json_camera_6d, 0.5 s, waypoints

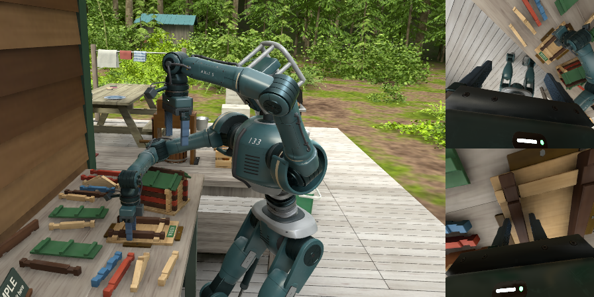R -328 305 1371, -4 96 28, 3 -28 96, 38. L -135 -35 1112, -4 96 29, -47 -27 84, 110. Base. Camera 722, 4 -96 -29
{"right": {"position": [-0.328, 0.305, 1.371], "rotation": [-0.999, -0.043, 0.022, 0.034, -0.283, 0.959], "gripper": 0.038}, "left": {"position": [-0.135, -0.035, 1.112], "rotation": [-0.880, 0.106, -0.464, -0.474, -0.269, 0.838], "gripper": 0.110}, "base": [0.000, 0.000, 0.000]}

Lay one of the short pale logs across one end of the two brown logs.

{"right": {"position": [-0.323, 0.281, 1.359], "rotation": [-0.999, -0.035, 0.006, 0.016, -0.284, 0.959], "gripper": 0.038}, "left": {"position": [-0.120, -0.020, 1.097], "rotation": [-0.880, 0.105, -0.464, -0.474, -0.269, 0.838], "gripper": 0.110}, "base": [0.000, 0.000, 0.000]}
